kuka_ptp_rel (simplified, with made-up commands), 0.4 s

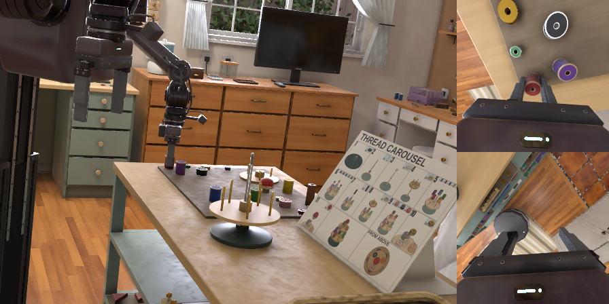R joints 5 126 -1 127 -70 31 131, 366 -354 340, -1 0 -100, 0 -100 0, 110. L joints 94 132 -129 109 -55 -14 -95, 126 548 34, 0 0 -100, 38 -93 0, 31. Torso joints 822. Base. Camera 914 -1335 542, -30 93 -22, 94 33 13

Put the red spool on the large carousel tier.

R: PTP_REL {A1 0.09, A2 0.06, A3 0.03, A4 -0.08, A5 -0.09, A6 0.16, A7 -0.10}
L: PTP_REL {A1 -2.16, A2 2.27, A3 8.09, A4 7.95, A5 -7.45, A6 -0.59, A7 5.40}
L: GRIP(0.5)
SET_torso({t1 -1.0})
